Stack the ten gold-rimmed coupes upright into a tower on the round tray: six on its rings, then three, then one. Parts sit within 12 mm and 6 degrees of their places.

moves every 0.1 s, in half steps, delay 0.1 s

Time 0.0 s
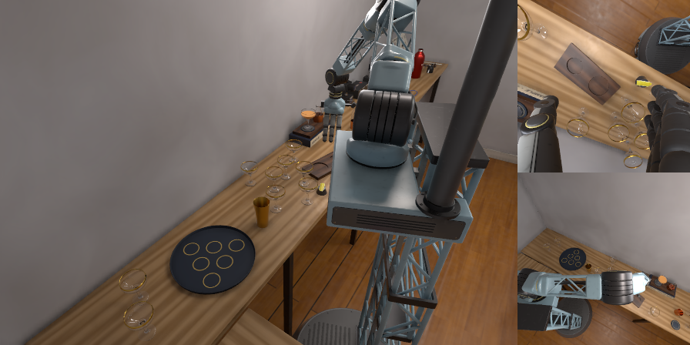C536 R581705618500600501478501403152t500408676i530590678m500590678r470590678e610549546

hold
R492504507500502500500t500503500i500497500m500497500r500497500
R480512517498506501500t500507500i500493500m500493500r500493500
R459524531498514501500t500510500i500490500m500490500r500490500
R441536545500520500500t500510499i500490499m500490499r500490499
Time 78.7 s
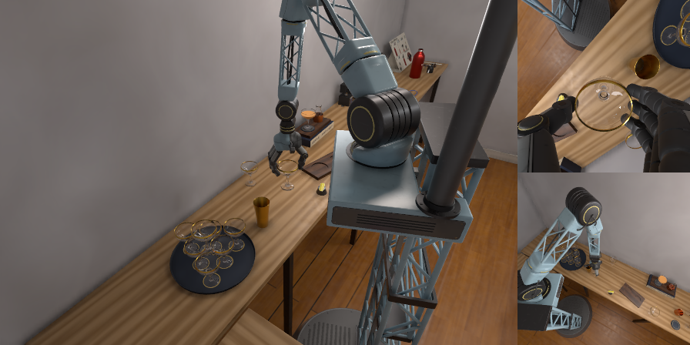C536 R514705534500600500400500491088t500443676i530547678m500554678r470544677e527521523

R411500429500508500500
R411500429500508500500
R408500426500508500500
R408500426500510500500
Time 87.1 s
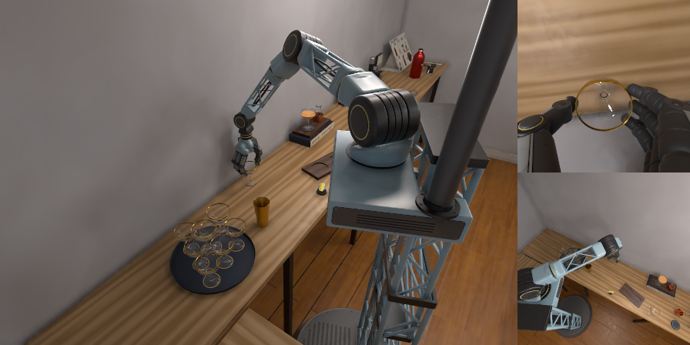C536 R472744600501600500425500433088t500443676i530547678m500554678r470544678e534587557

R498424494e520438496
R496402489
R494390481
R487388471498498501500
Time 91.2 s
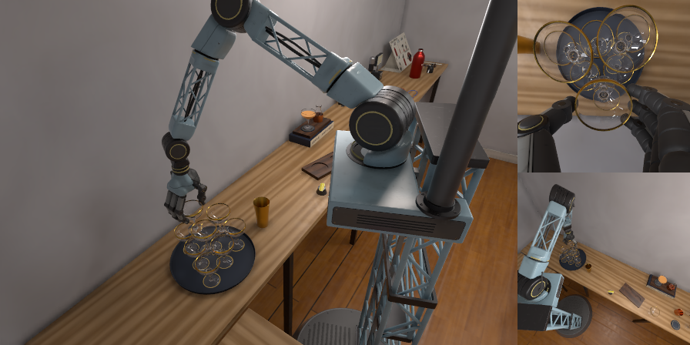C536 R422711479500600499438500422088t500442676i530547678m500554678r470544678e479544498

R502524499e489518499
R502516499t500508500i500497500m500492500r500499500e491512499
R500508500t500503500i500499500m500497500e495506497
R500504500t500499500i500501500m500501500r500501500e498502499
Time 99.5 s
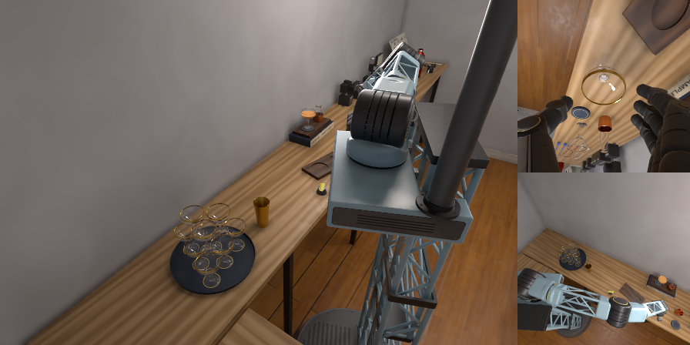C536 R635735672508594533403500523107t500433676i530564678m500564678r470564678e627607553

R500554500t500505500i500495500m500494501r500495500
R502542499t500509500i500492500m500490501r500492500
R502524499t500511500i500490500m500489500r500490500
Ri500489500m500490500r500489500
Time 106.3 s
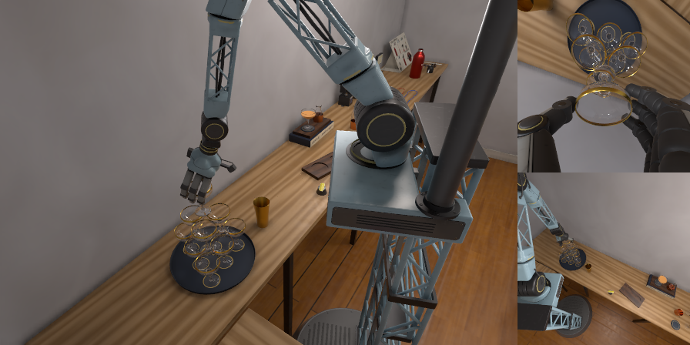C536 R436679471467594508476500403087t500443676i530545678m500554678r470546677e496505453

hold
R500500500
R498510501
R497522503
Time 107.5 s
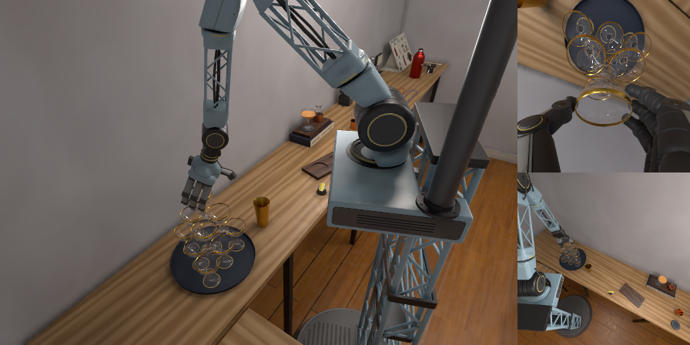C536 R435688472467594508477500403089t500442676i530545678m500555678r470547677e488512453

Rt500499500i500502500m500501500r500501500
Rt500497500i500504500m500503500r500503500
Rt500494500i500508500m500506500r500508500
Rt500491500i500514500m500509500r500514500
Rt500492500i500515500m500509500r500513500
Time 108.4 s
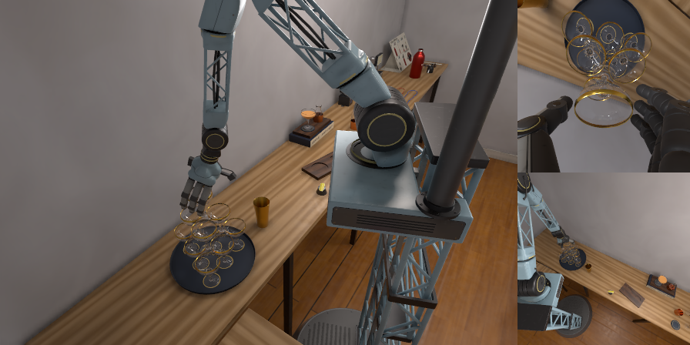C536 R436688472467594508477500403108t500433676i530564678m500565678r470563678e488512453

hold
hold
hold
R502484499
R510466497499500498500
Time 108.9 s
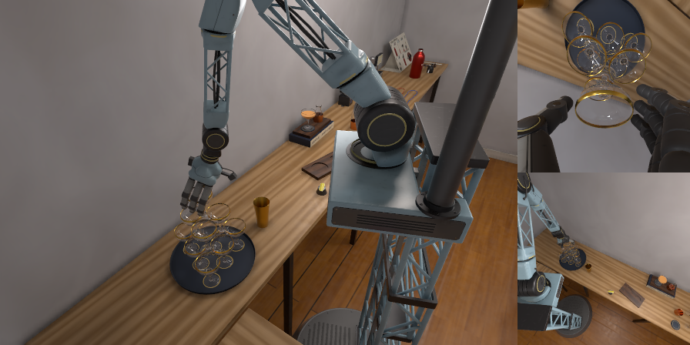C536 R436688472467594508477500403108t500433676i530564678m500565678r470563678e489511453

R531448493498500492500
R555442489498500486500r500502501
R576450483496500480500t500496500i500504500m500503500r500505501
R589462477495500478500t500492500i500508500m500507500r500508500
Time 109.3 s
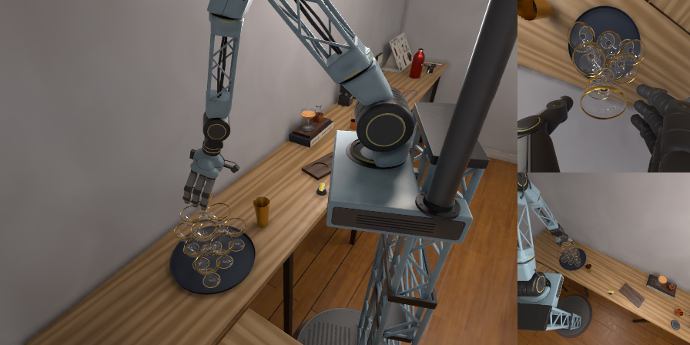C536 R443678470472596507477500403108t500434676i530564678m500565678r470565678e502501455

R595474477493500477500t500489500i500510500m500510500r500509500
R597482476492500475500i500511500m500511500r500511500
R596486479492500475500t500487500i500511500m500511500r500511500e542480523
R590488479495500476500t500489500i500510500m500510500r500510500e536482514
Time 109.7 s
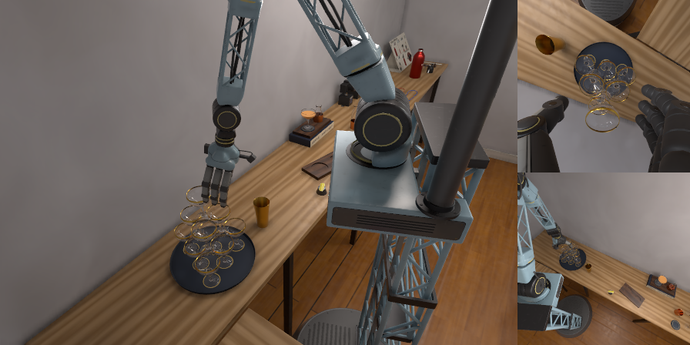C536 R463673466488599503477500403129t500423676i530576678m500576679r470577678e512495460

R571490480494500481500t500488500i500507500m500507500r500507500e527488513
R550494487495500485500t500490499i500506500m500506500r500506500e518492511
R525498494t500493500i500506500m500506500r500506500e507498508
hold
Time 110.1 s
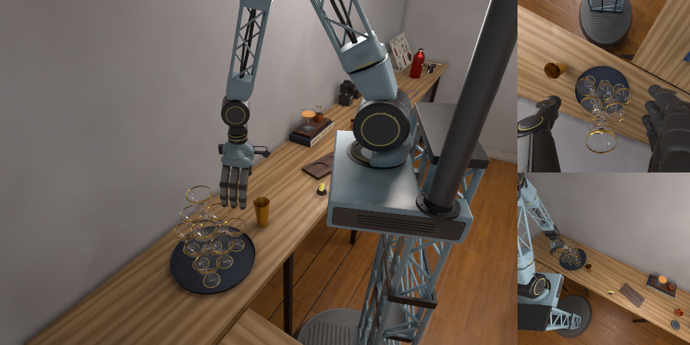C536 R476671462499600500477500403152t500409676i530587678m500587678r470587678e517493461

R500500500
R500500500
Rt500501500
hold
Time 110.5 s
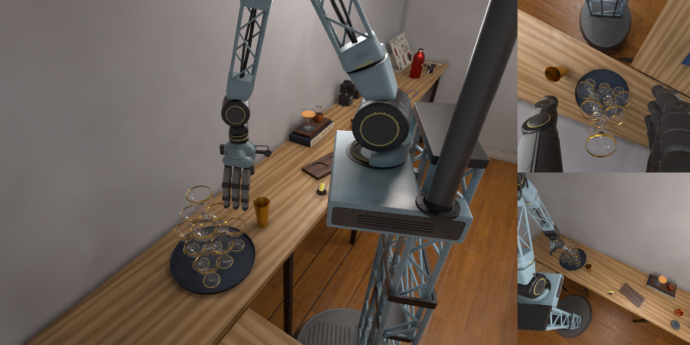C536 R477671462500600500477500403152t500407676i530591678m500591678r470591678e517493461

hold
hold
hold
hold
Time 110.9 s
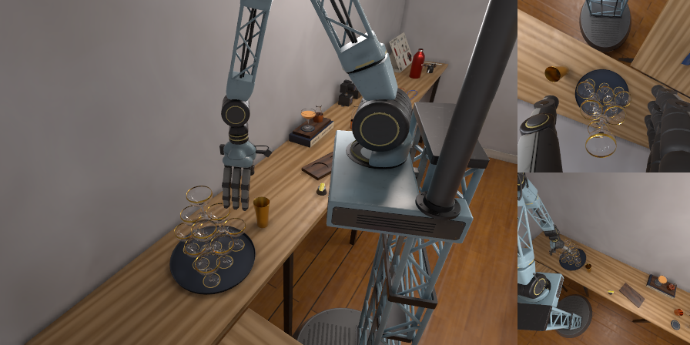C536 R477671462500600500477500403152t500408676i530591678m500591678r470591678e517493461

hold
hold
hold
hold
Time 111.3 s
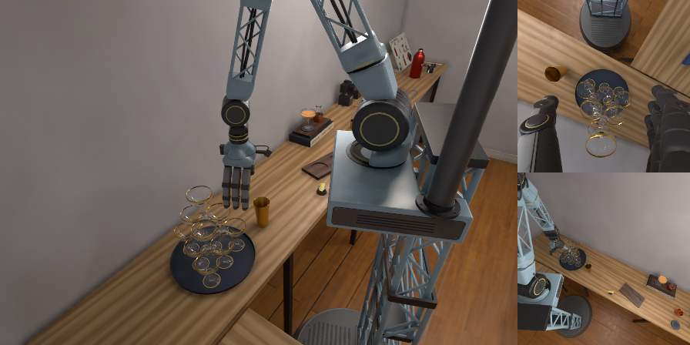C536 R477671462500600500477500403152t500408676i530591678m500591678r470591678e517493461

done
